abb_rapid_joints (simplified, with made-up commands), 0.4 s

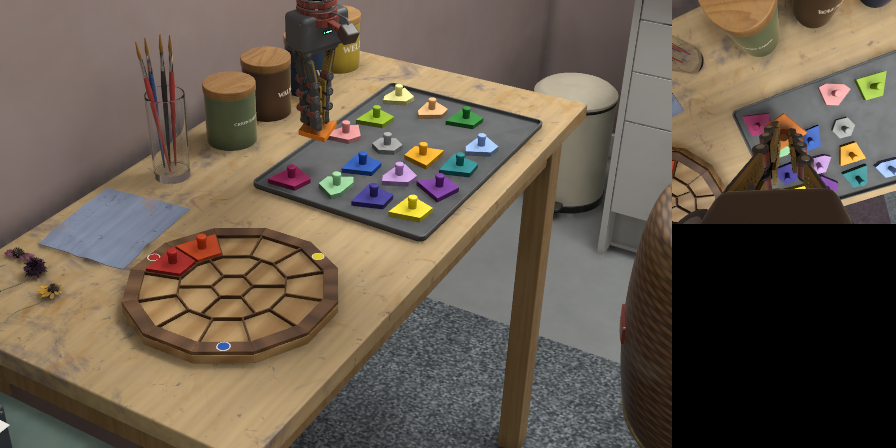R joints 23 40 21 64 0 54 15, 703 -285 956, 1 0 -100, -61 -79 0, 12. Torso joints 263. Base. Camera 339 1233 1721, 18 -83 -53, -98 -21 0
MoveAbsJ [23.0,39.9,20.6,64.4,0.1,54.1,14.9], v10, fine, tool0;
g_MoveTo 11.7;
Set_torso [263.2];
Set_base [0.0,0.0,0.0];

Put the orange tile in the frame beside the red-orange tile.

MoveAbsJ [15.5,37.8,21.6,66.5,0.2,53.3,-14.2], v300, fine, tool0;
g_MoveTo 0.2;
